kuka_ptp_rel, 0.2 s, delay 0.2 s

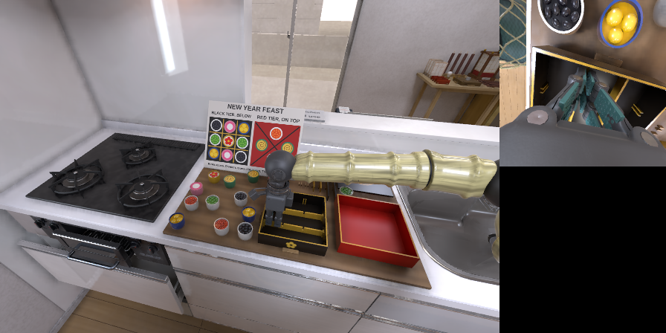R joints 93 33 80 116 89 80 -1, 620 -8 52, 0 2 -100, 99 -10 0, 3. Torso joints 641. Base. Camera 136 10 652, 78 10 -61, 13 -99 0

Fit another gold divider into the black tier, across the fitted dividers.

PTP_REL {A1 -0.02, A2 -0.03, A3 -0.01, A4 -0.05, A5 0.00, A6 0.00, A7 -0.02}
GRIP(14.0)
